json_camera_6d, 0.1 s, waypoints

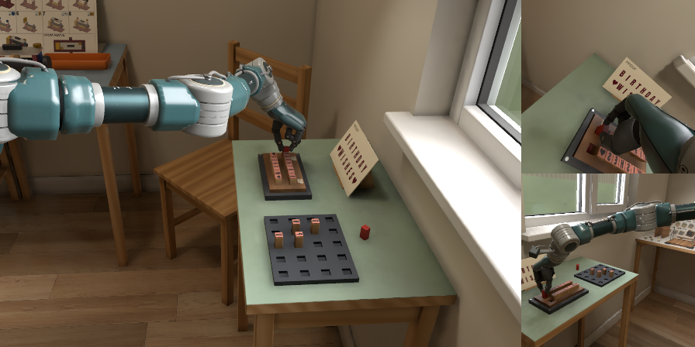R 69 -71 1302, -10 84 53, 99 4 12, 3, tips 14 33 124, 17 59 125, 7 45 63, -11 43 56, -22 42 51. Base. Camera 687, 3 -85 -53
{"arm": {"position": [0.069, -0.071, 1.302], "rotation": [-0.085, -0.538, 0.839, 0.992, 0.037, 0.125], "gripper": 0.003, "thumb": [0.014, 0.033, 0.124], "index": [0.017, 0.059, 0.125], "middle": [0.007, 0.045, 0.063], "ring": [-0.011, 0.043, 0.056], "little": [-0.022, 0.042, 0.051]}, "base": [0.000, 0.000, 0.000]}

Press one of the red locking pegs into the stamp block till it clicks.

{"arm": {"position": [0.067, -0.064, 1.306], "rotation": [-0.085, -0.538, 0.838, 0.992, 0.036, 0.124], "gripper": 0.000, "thumb": [0.017, 0.048, 0.119], "index": [0.019, 0.043, 0.120], "middle": [0.007, 0.045, 0.063], "ring": [-0.010, 0.042, 0.056], "little": [-0.022, 0.042, 0.051]}, "base": [0.000, 0.000, 0.000]}
